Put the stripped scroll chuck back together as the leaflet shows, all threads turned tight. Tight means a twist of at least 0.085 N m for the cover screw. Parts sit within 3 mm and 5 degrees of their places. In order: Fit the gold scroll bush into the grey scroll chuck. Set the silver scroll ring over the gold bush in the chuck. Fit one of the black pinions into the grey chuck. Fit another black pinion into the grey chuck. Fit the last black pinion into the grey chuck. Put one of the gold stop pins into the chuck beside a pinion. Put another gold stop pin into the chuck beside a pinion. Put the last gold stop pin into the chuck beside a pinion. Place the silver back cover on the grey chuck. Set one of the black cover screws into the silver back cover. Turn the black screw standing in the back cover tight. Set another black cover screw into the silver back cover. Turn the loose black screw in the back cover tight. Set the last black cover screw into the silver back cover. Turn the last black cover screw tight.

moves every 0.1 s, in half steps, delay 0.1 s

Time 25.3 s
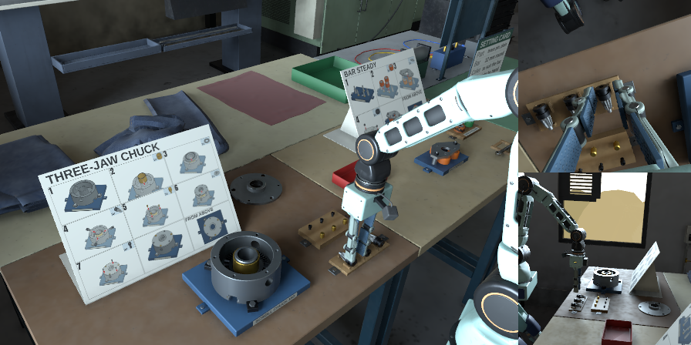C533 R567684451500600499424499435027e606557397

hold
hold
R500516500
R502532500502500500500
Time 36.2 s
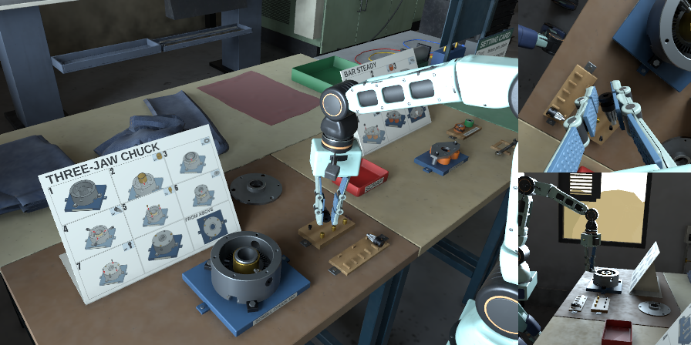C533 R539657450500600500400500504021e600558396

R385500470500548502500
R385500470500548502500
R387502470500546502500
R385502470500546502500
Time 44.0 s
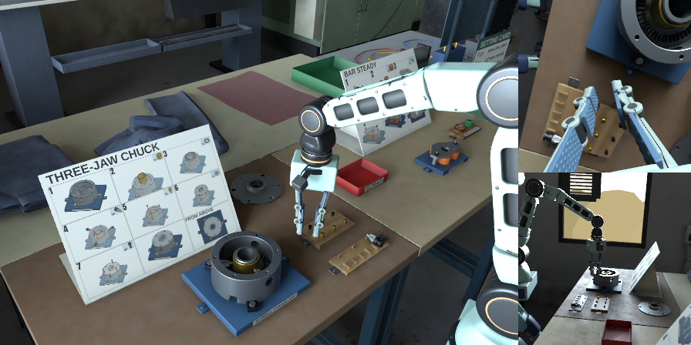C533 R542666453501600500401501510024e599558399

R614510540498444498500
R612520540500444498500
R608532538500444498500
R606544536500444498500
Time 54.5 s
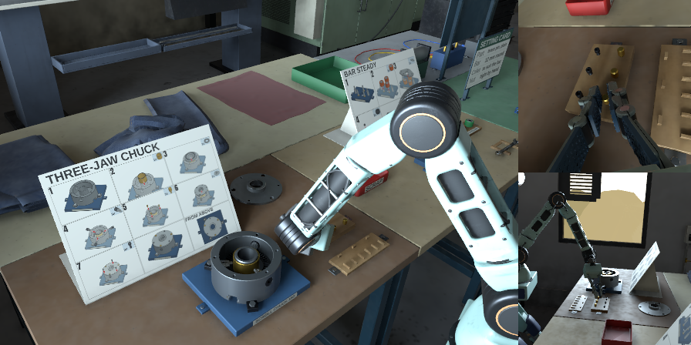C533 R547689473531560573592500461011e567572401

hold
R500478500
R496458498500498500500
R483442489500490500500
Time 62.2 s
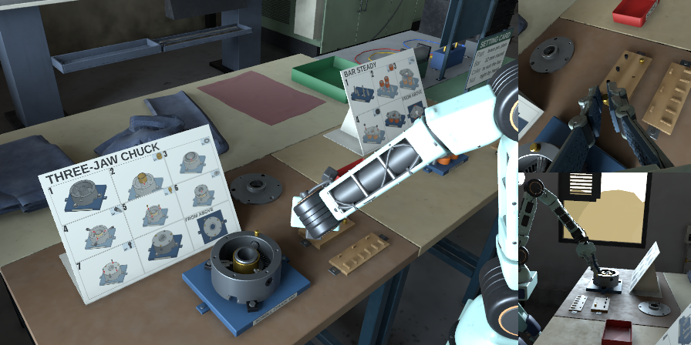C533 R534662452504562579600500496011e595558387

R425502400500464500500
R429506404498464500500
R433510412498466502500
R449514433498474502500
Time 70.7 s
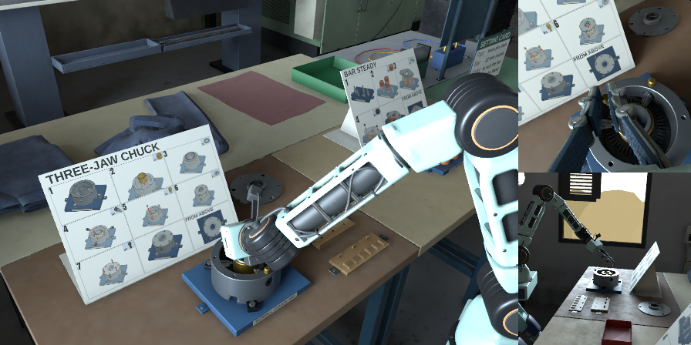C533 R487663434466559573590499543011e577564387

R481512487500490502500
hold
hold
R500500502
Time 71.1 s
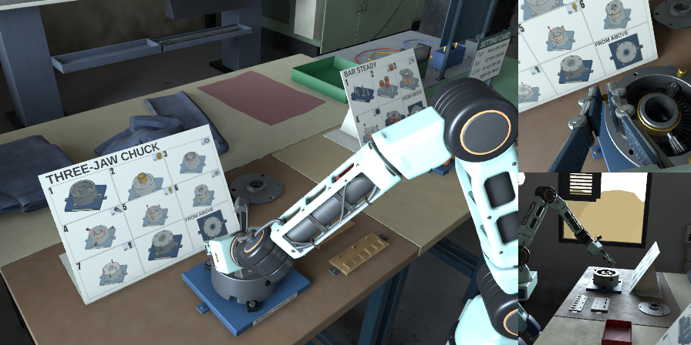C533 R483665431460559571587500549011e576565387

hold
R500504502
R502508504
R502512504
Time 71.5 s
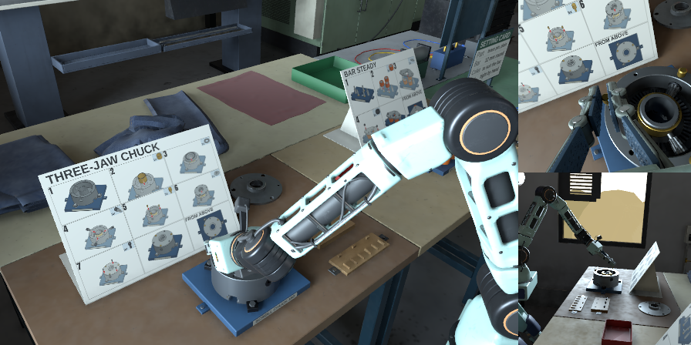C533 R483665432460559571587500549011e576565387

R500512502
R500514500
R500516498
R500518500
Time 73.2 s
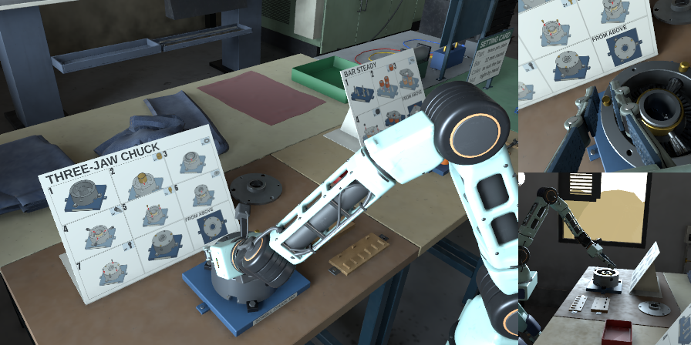C533 R484665433460559571587500549019e576565387

R508402534500506500507
R515414565502508500500
R521436595502508502517
R524466615502508502500
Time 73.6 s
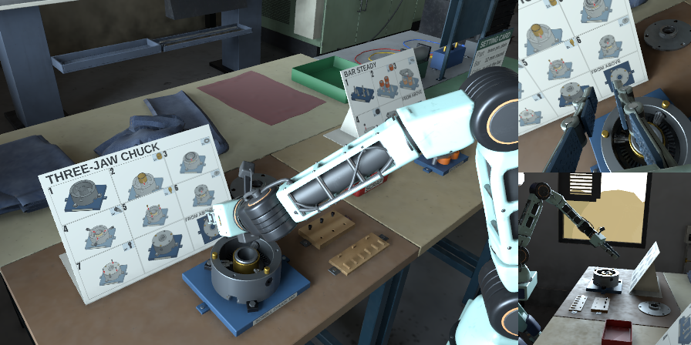C533 R487648446464558573590500544033e586561389

R526486622502508500512
R526498622502508500500
R528500624502506502512
R530500624502506502500
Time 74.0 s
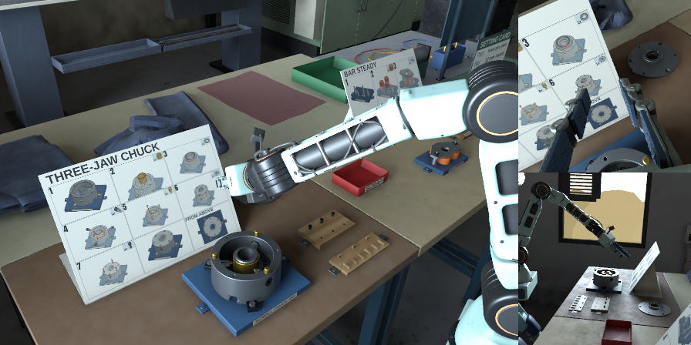C533 R492646469468558575592500540046e587561393

R528500624502506500513
R526500624502506500500
R528500624502508502513
R530502622502508502500
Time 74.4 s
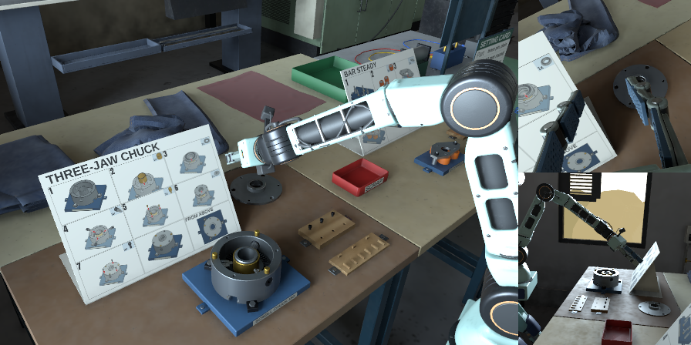C533 R499646499472557577594500534069e583564403

R528510620502506502511
R524534609504506502500
R521564591504508500500
R511598559502508500500
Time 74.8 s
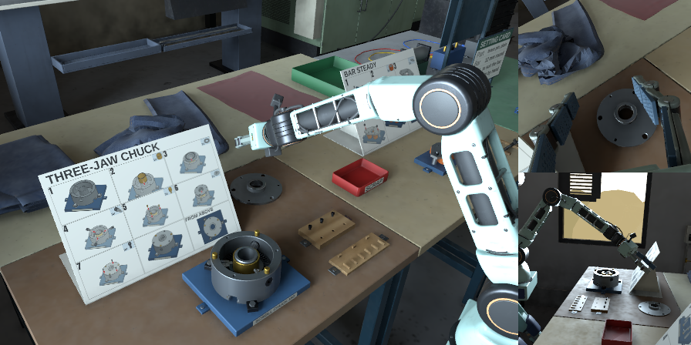C533 R504653523476556580596499529080e576571414

R505616528502508502500e440554531
R500616506502508502500e443554525
R500606500502506500500e451552523
R498578498502504500500
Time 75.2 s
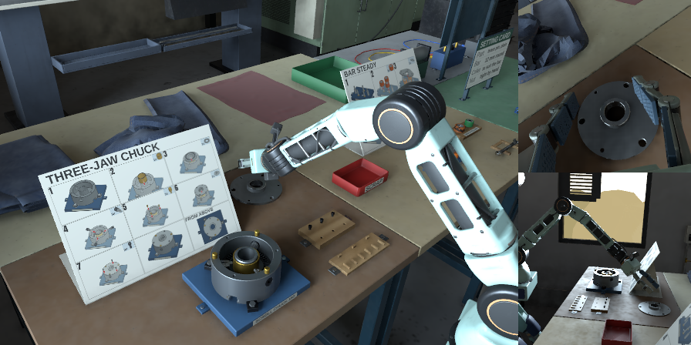C533 R505677527480555581597500524080e564582420

R500550498
R500522498
R500508500
hold
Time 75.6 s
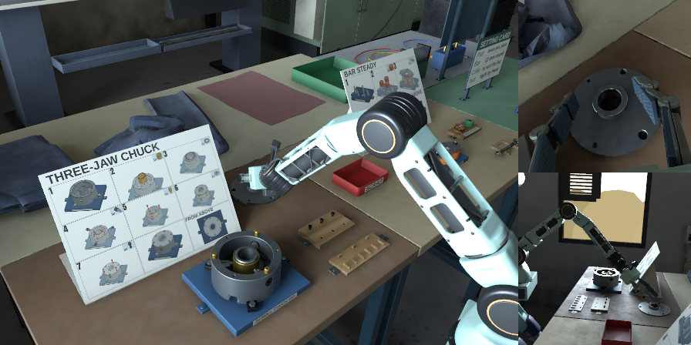C533 R505683527481554582597500523080e561586422

hold
R499518510
R497536520
R497544520
R497534510
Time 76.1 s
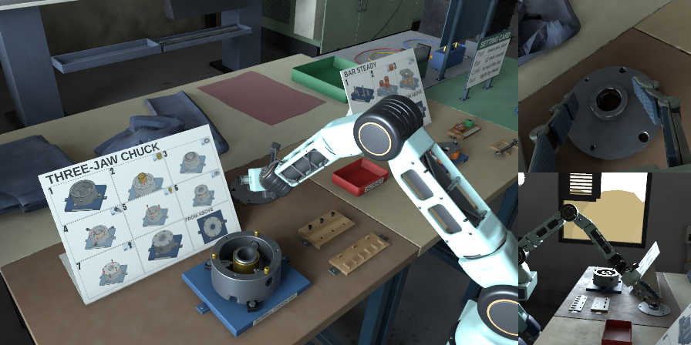C533 R505689530481555582597500523080e559591425

R500518502
hold
hold
R500500498500500500463
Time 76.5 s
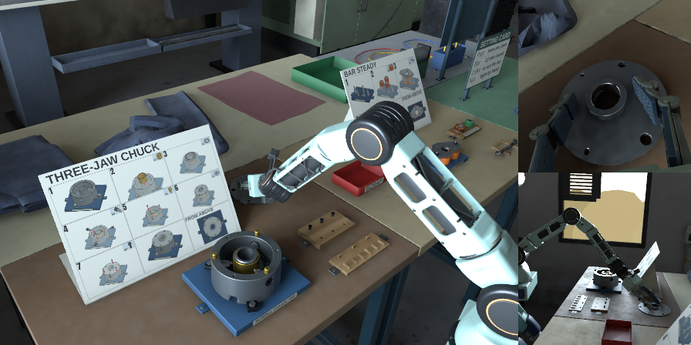C533 R505692531481554582597500523080e558592426

hold
R500500500
hold
hold
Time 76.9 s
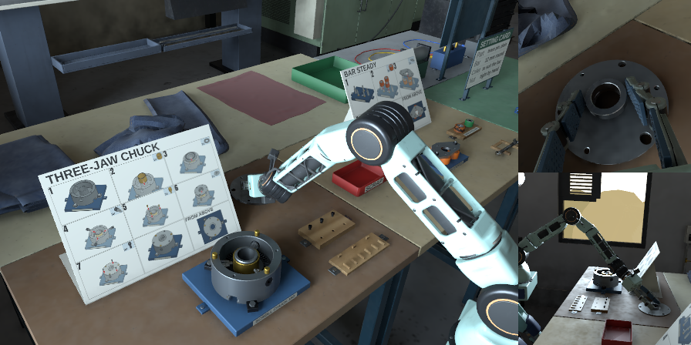C533 R505692530481554582597500523057e558592426

hold
hold
hold
R500484492
R501466482
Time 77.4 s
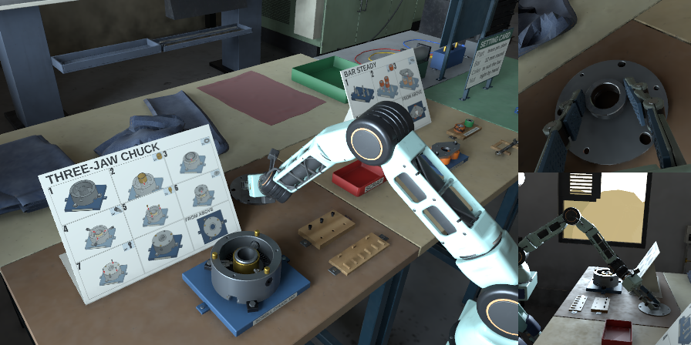C533 R505692530481555581597500523057e559591425

R504436468
R506408458504502502500
R509390448
R507384444
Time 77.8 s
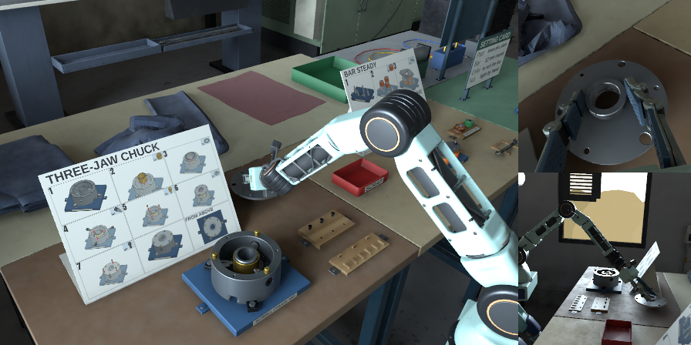C533 R506677521481555581597500523057e565580417

R509382444504502500500
R507386444
R505386442
R507384442
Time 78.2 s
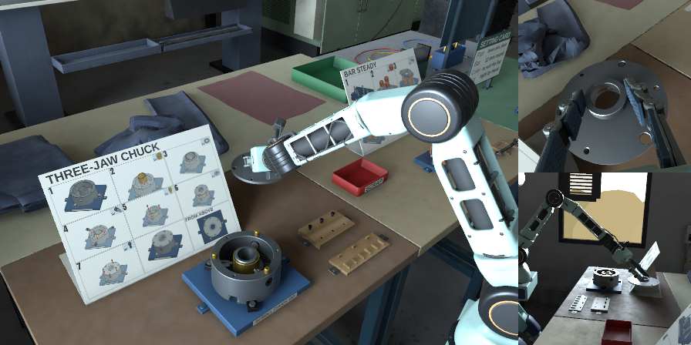C533 R507655508482555582598500522057e578568406

R509386442502502502500
R505394436
R500428422
R495472412
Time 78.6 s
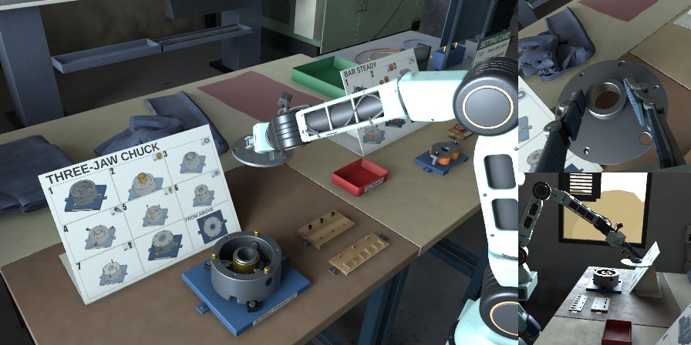C533 R509637497483555581598500521057e588562399

R487514403
R483540399502502500500
R483554399
R483558399
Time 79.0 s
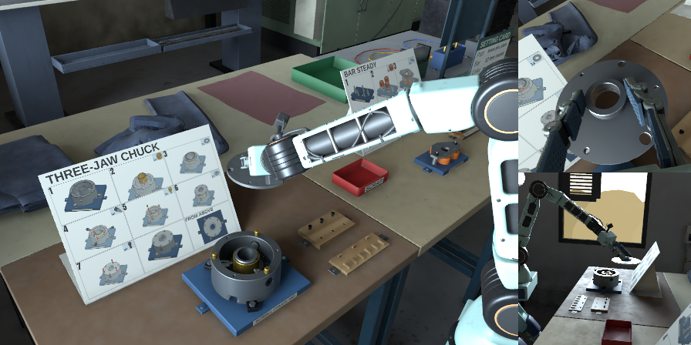C533 R506643476483555582598500520057e590560393

R483556403
R485554405500502500500
R487548413
R488540427
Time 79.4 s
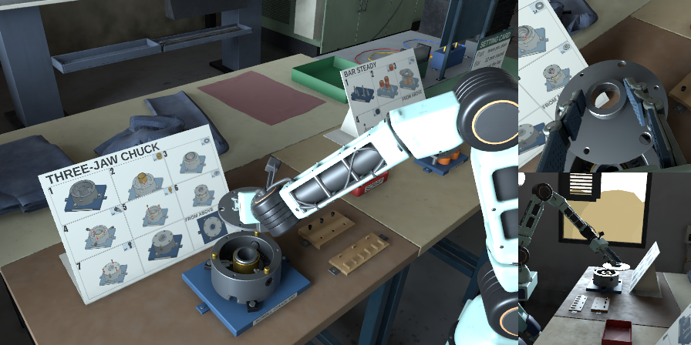C533 R503656455484555582598500519057e583562389

R493526450
R498514470
R501502486
R502496494502500500500
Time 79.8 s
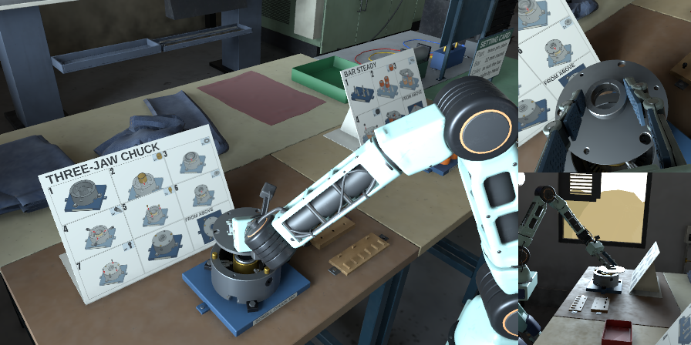C533 R501662446484555582598500519057e577565387

hold
hold
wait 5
R501494484
R500496468
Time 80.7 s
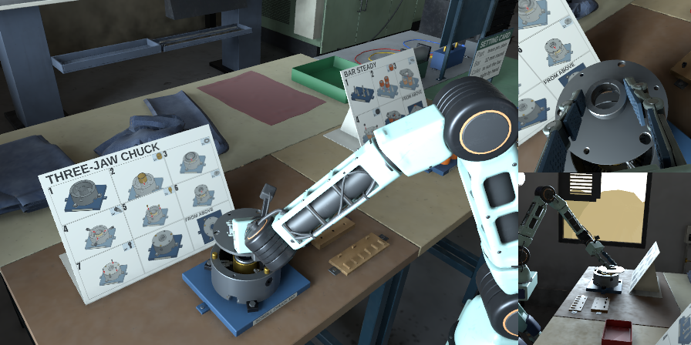C533 R501662446484555582598500519057e577565387

R500500456
R500502456
R502500464
R501500474500500500500
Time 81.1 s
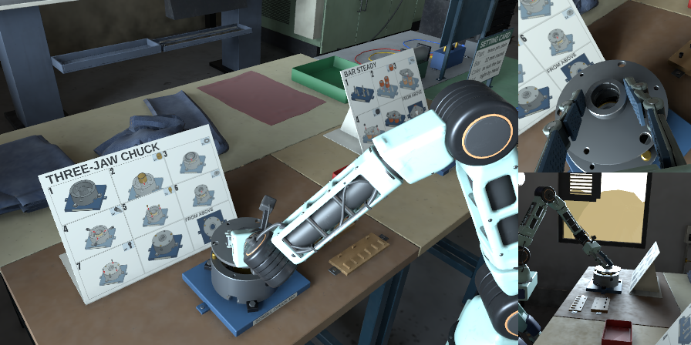C533 R500663436484554582598500519057e576565384

R503504488
R500506496
R500506498
R502506498
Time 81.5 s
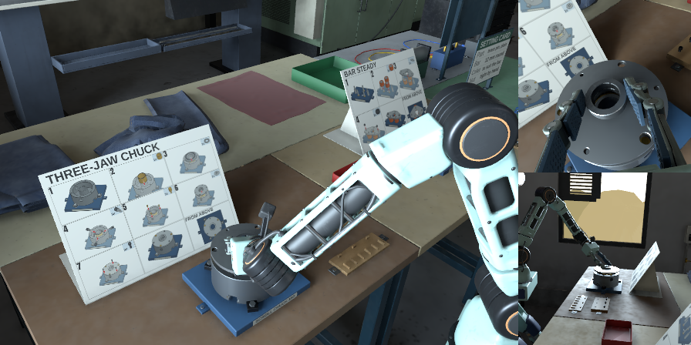C533 R500665435484555582598500519057e575566384

R502506498
R502506498
R502506500
R502506498
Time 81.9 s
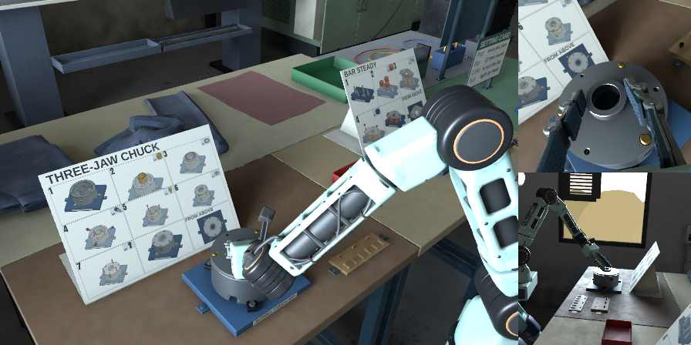C533 R501668435484555582598500519057e573567384

hold
hold
R502504498
hold
R502502498
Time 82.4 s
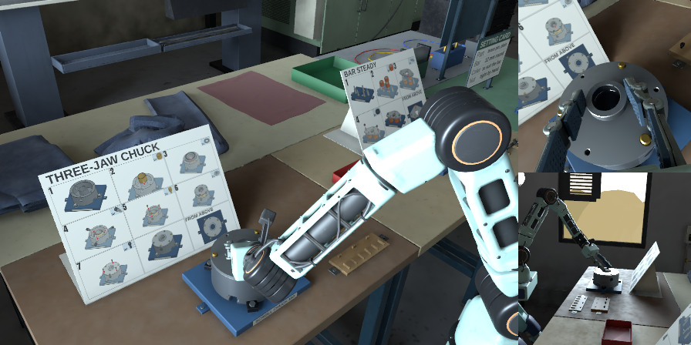C533 R500668435484554583598500519057e573567384

R502498498
R500498500498500500510
R500498500498500500508
hold
R500500500
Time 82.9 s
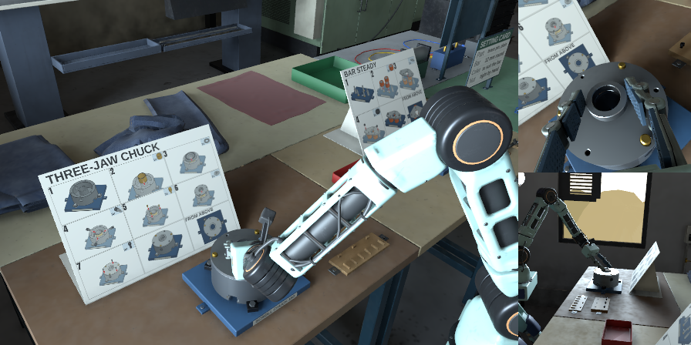C533 R500668435484555582598501519064e573567384

hold
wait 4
R498502500
hold
R500500500
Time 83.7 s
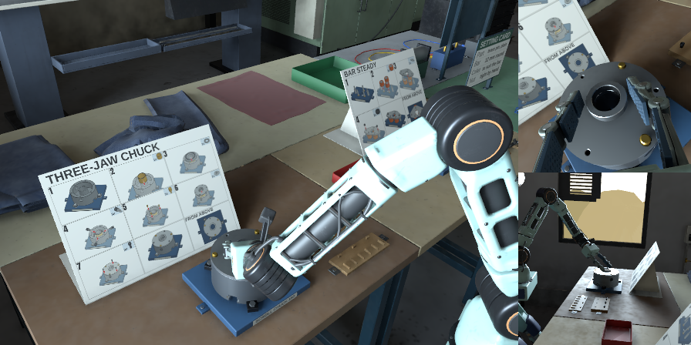C533 R500668435484555582598501519065e573567384

hold
R502496500
R502480502498504502500
R508464508494510504491
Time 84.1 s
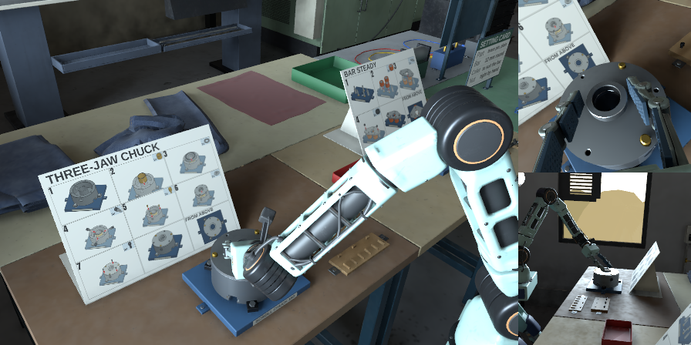C533 R500666435484555582598501518065e574566384

R524466529485524509500
R543480552475540517473
R556494571467554522500
R566502580461562526474
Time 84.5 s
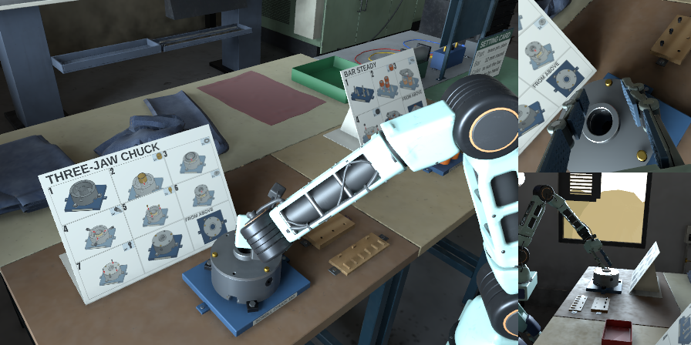C533 R509661445499567574599513490038e581563388

R568514582458564528500
R568524582458564528500
R564538577458566528500
R560548575456568528500
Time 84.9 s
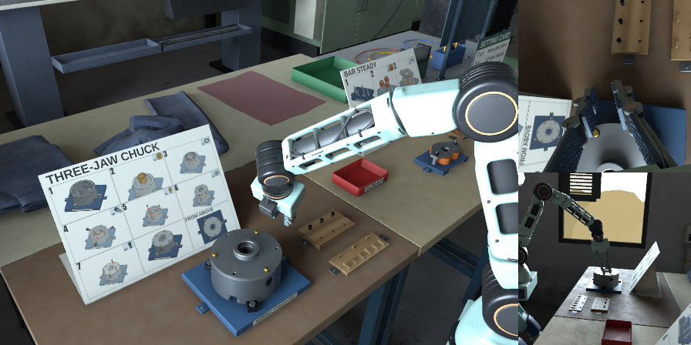C533 R523667462512588546577521440024e585563398

R560554575456568528500
R556556571460562528500
R551550563467556526500
R543542554471548522500
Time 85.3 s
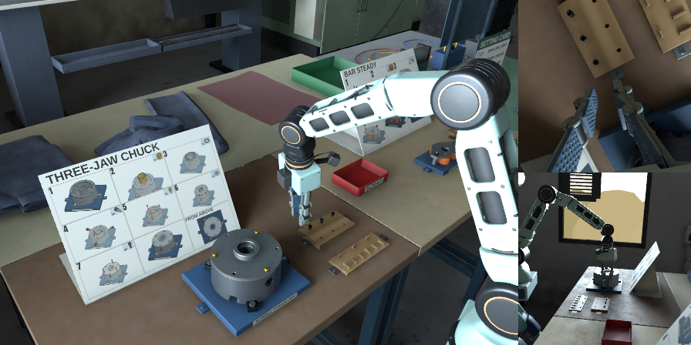C533 R536678478507599512537509408024e585567414

R530530536477534515500
R519520523485522509500
R507510510
hold
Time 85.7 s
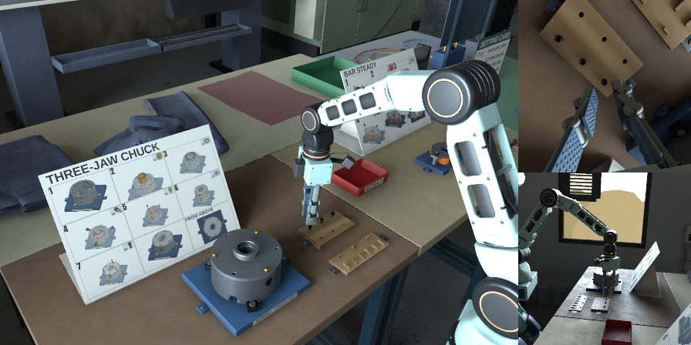C533 R541683484500600500519500402024e587570422

R502500500500500500500
hold
R500500500
R500502498
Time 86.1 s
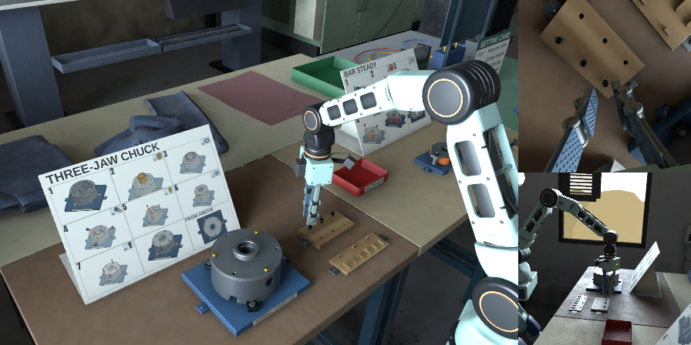C533 R541683484500600500519500402024e587570422

R504512498
R506522498
R506528500
R502524500
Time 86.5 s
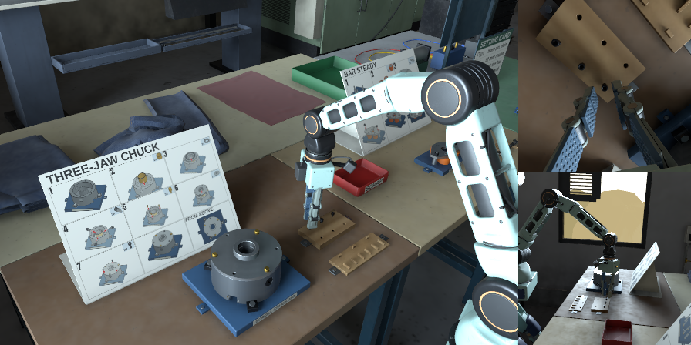C533 R542687483500600500519500402024e586571423

R500514500
hold
hold
R500500500500500500476
hold
